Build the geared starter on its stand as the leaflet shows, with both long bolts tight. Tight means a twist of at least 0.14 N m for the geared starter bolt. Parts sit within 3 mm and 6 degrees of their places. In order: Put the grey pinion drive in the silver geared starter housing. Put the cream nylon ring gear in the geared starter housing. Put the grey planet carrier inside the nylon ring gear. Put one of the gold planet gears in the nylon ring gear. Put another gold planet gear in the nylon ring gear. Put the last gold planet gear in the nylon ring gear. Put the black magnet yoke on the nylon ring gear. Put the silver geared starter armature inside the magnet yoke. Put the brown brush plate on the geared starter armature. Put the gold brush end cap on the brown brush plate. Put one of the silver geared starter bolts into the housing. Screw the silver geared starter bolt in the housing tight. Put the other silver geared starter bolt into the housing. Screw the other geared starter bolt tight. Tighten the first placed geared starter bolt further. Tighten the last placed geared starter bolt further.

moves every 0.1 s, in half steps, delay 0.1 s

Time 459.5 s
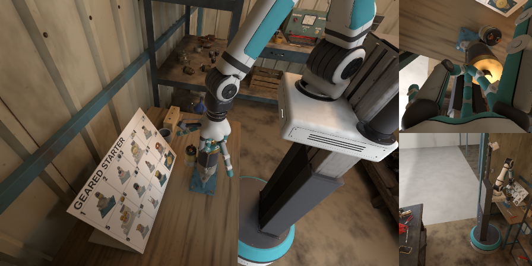C544 R517621356500600500572500570001t500496640i615462627m510503644r500512643l387464629e569474378

R504520505501510497500l501500501
hold
hold
R506502504t500505497i503499497m492495496r502492496
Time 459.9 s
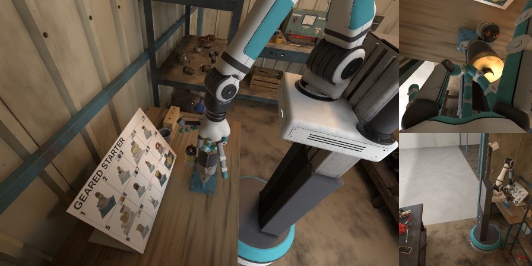C544 R517622356500600501579500561001t500496640i615462627m509502644r500512643l387464629e569474378

R506484504t500502499i501500499m497499499r500497499
R504482505t500500499i500500501m500501500r500501500
Rt500493502i498501502m503508501r496504502l499500500
Rt500487504i498501502m504511501r492505502
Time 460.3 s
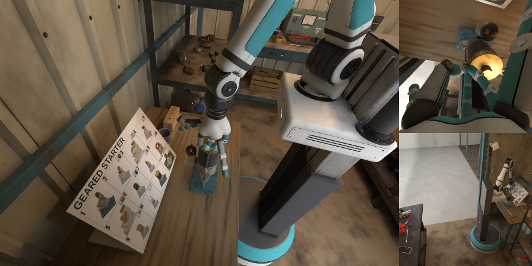C544 R518619357501600501579499561001t500496641i616462626m510503645r499511643l388464629e571473379

Rt500488505i498501502m503510502r493504502
Rt500492503m501507501r494502501
Rt500496502m499504501r496501501
Rl498499498
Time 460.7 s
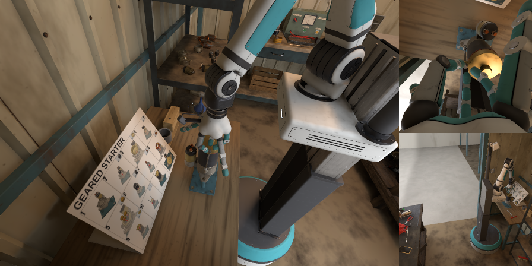C544 R518619357501600501579499561020t500483645i611464631m513514646r491516646l388464630e571473379

Ri503499497
hold
Rl500500499
Ri502499498
hold
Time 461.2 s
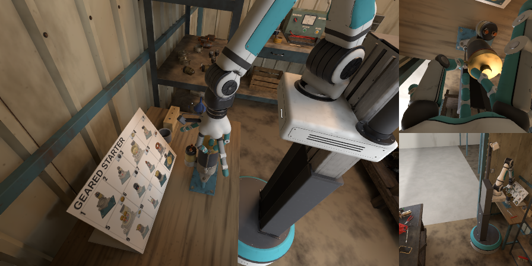C544 R518619357501600501579499561023t500481646i612464630m512516647r489516646l387463629e571473379

R503496501t500498500i501500499m501502500r498502500
R503480501t500494500m503505500r496505500l500500501
R503464503499500503500t500492500m505506500r495506500
R505454507495500513500m504505500l500500501
